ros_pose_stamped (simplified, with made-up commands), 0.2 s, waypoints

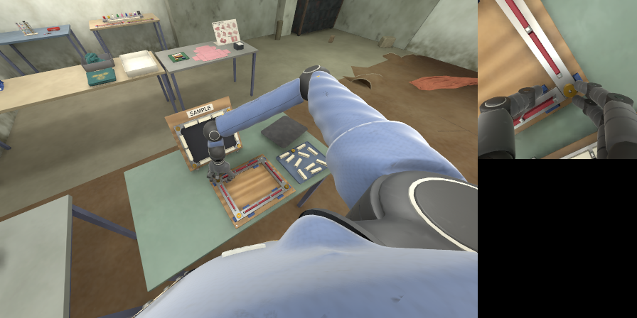R 602 -125 52, 0 0 -100, 49 87 0, 56, tips 0 -38 176, 15 39 178, -15 40 178. Base. Camera 126 -34 872, 56 -24 -80, -39 -92 0
pose: {position: {x: 0.6022, y: -0.1248, z: 0.0523}, orientation: {x: 0.254, y: 0.967, z: 0.002, w: 0.001}}
gripper: {position: 0.0556}
thumb: {thumb_x: 0.0000, thumb_y: -0.0384, thumb_z: 0.1762}
index: {index_x: 0.0152, index_y: 0.0395, index_z: 0.1780}
middle: {middle_x: -0.0152, middle_y: 0.0398, middle_z: 0.1782}
base: {forward: 0.0000, left: 0.0000, turn_left: 0.000}

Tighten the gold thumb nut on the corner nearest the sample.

pose: {position: {x: 0.6143, y: -0.1231, z: 0.0559}, orientation: {x: 0.257, y: 0.966, z: 0.002, w: 0.003}}
gripper: {position: 0.0474}
thumb: {thumb_x: 0.0000, thumb_y: -0.0275, thumb_z: 0.1762}
index: {index_x: 0.0152, index_y: 0.0385, index_z: 0.1780}
middle: {middle_x: -0.0152, middle_y: 0.0434, middle_z: 0.1777}
